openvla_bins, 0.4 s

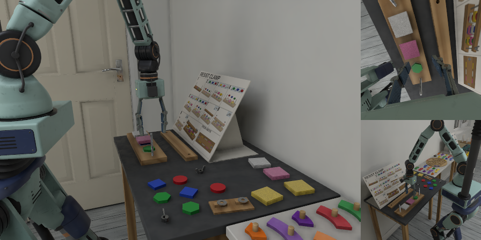R -103 32 1029, 4 96 26, 95 -12 30, 70. Base. Camera 386, -3 -96 -26

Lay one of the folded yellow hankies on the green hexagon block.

190 130 79 129 133 129 130 128 128 128
